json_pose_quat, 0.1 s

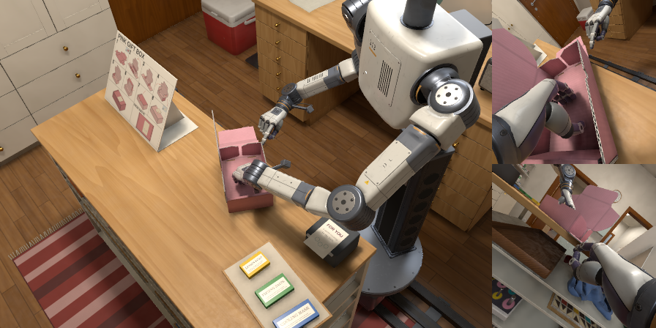R 355 -320 778, 53 37 -77, 63 44 64, 0, tips 33 78 94, 29 110 121, 5 41 64, -10 38 59, -22 37 55. L 500 -72 857, 0 -1 -100, -8 100 -1, 50, tips 15 -16 123, 21 -81 125, 4 -81 125, -13 -82 122, -27 -85 109. Base. Camera 732 832 2092, -15 -62 -77, -95 32 -7
{"right": {"position": [0.355, -0.320, 0.778], "rotation": [0.158, 0.434, 0.834, 0.302], "gripper": 0.000, "thumb": [0.033, 0.078, 0.094], "index": [0.029, 0.110, 0.121], "middle": [0.005, 0.041, 0.064], "ring": [-0.010, 0.038, 0.059], "little": [-0.022, 0.037, 0.055]}, "left": {"position": [0.500, -0.072, 0.857], "rotation": [0.001, -0.041, 0.999, -0.003], "gripper": 0.050, "thumb": [0.015, -0.016, 0.123], "index": [0.021, -0.081, 0.125], "middle": [0.004, -0.081, 0.125], "ring": [-0.013, -0.082, 0.122], "little": [-0.027, -0.085, 0.109]}, "base": [0.000, 0.000, 0.000]}

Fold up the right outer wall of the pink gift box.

{"right": {"position": [0.373, -0.314, 0.781], "thumb": [0.033, 0.079, 0.095], "index": [0.029, 0.111, 0.121], "middle": [0.005, 0.041, 0.063], "little": [-0.022, 0.038, 0.055]}, "left": {"position": [0.499, -0.069, 0.848], "rotation": [-0.001, -0.041, 0.999, -0.001], "gripper": 0.054, "thumb": [0.015, -0.013, 0.125], "index": [0.021, -0.082, 0.125], "middle": [0.004, -0.082, 0.126], "ring": [-0.013, -0.083, 0.122], "little": [-0.027, -0.084, 0.109]}}
